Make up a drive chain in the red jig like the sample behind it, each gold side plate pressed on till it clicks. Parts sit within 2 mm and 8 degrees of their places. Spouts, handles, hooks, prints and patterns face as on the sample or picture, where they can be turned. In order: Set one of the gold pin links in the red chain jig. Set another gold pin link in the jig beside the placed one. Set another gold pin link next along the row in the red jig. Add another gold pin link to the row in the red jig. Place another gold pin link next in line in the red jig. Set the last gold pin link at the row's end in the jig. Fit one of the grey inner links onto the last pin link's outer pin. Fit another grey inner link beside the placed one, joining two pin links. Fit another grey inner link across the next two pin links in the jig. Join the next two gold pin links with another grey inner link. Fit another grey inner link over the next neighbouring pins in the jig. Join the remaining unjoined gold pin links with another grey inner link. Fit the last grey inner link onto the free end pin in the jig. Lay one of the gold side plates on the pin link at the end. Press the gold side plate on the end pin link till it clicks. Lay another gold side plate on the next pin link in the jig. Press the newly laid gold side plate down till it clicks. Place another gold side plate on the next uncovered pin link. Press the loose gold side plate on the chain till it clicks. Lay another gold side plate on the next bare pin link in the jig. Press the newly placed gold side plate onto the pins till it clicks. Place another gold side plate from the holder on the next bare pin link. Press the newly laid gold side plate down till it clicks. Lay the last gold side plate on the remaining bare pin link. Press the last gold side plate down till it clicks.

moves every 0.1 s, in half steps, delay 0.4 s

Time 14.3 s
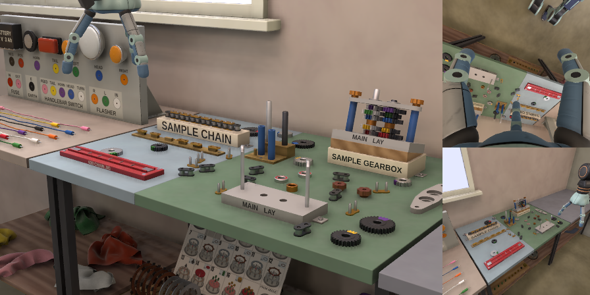C516 R453543524500600499432500573142t500418647i571541647m429541647e376454495

hold
B503499501
B512495504
B523490508
B535485511
B544482514
B551479517
B556477519
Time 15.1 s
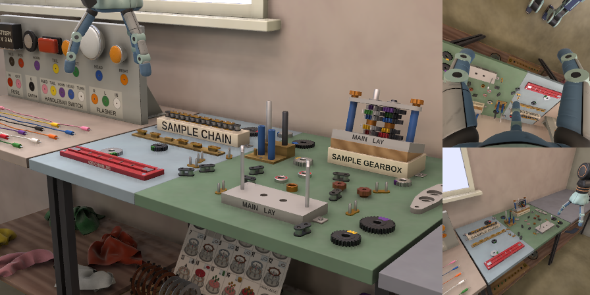C516 R455543526500600500432500573142t500418647i571541647m429541647e378454495

B559476519
B560476520
B557477519
B552479517
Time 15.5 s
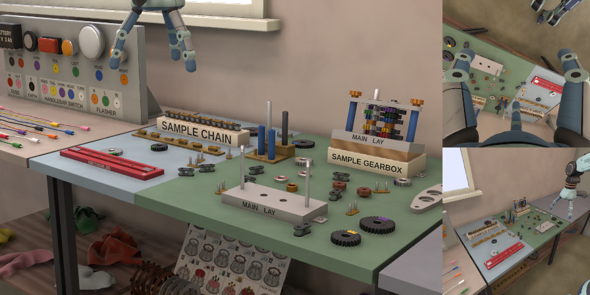C516 R474543538500600499428500570142t500418647i571541647m429541647e396454503

B545482515
B538485513
B527489509
B516493505
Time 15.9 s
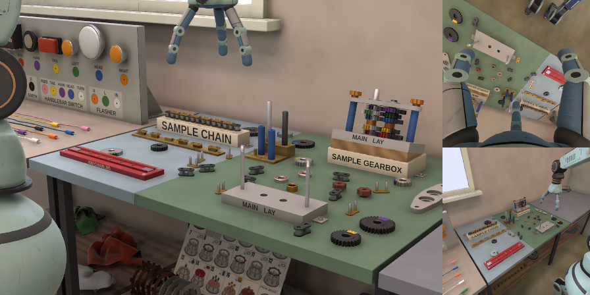C516 R497544554500600499424500565142t500418647i571541647m429541647e421454515

hold
hold
hold
hold
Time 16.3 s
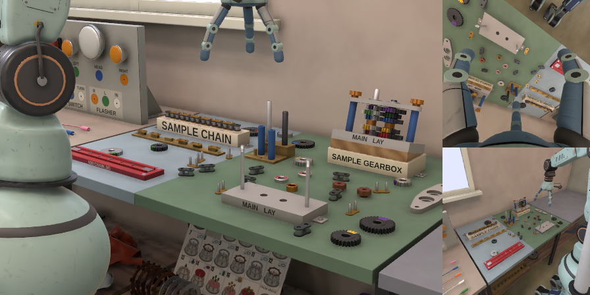C516 R510544565499600499422500563142t500418647i571541647m429541647e437454523

hold
hold
hold
R507506500t500502500i498499500m502499500
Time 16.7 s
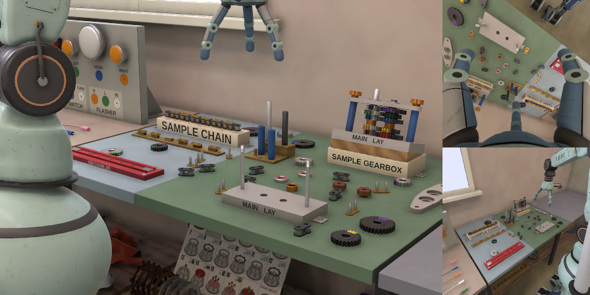C516 R509543564500600499422500563142t500418647i571541647m429541647e438454524

R519516502500502500500t500512500i490494500m510494500
R536530505500510500500i490494500m510494500
R551542506500522500500t500510499i491495499m509495499
R562552507500532500500t500507499i491495499m509495499
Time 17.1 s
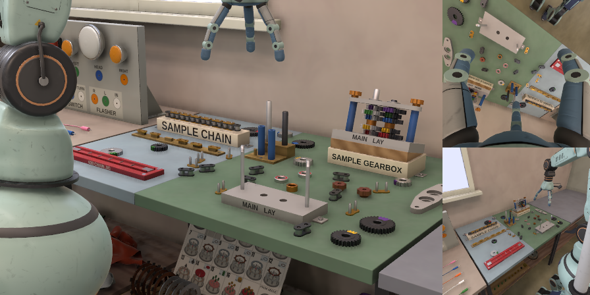C516 R510544565500600499422500563142t500418647i571541647m429541647e438454524

R567556508501538498500t500506500i490495500m510495500
R568558509501540498500t500505500i489494500m511494500
R568556509500540500500t500506500i489494500m511494500
R568556509500540500500t500507500i490494500m510494500
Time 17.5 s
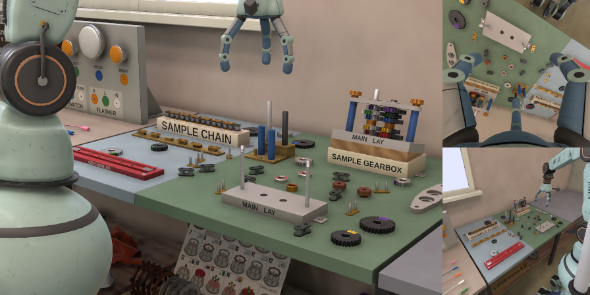C516 R518551566499600499430500571120t500432646i559534647m441534647e446457528

R568558506501540498500t500508500i490494500m510494500
R568558506500540497500t500509500i490494500m510494500
R567556508500540497500t500509500i490494500m510494500
R568556509501540498500t500509500i490494500m510494500
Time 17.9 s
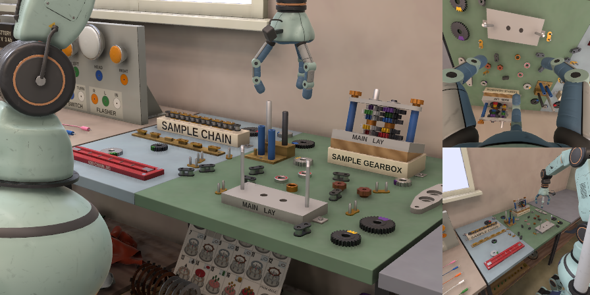C516 R533563568499600499454500589095t500439646i546527646m454527647e461464534

R570558507501540498500t500512500i490494500m510494500
R568558506501540498500t500512500i490494500m510494500
R567558508501540498500t500512500i490494500m510494500
R567556508500540500500t500512500i489494500m511494500
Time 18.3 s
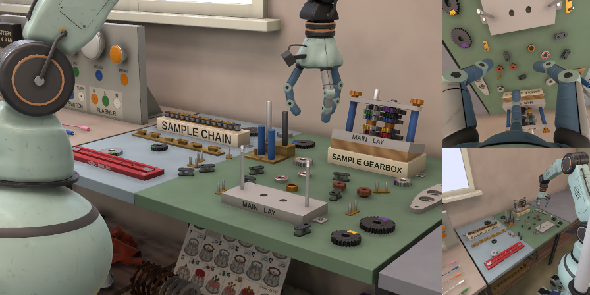C516 R548576570499600499483500599070t500450646i534520647m466520647e475474539

R568558509500540500500t500512500i490494500m510494500
R568558509501540498500t500512500i495497500m505497500
R567556508501538498500t500512500i496498500m504498500
R560554507500534497500t500502499i495497498m505497498
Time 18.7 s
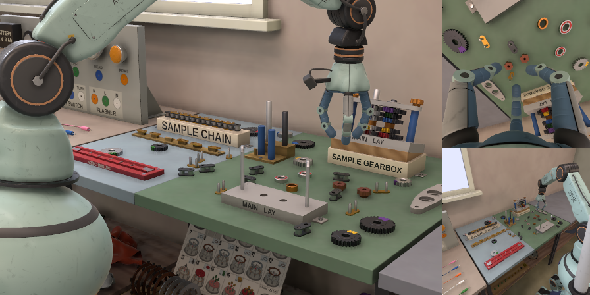C516 R563588571499600500513500599042t500465647i523513647m477513647e489488542

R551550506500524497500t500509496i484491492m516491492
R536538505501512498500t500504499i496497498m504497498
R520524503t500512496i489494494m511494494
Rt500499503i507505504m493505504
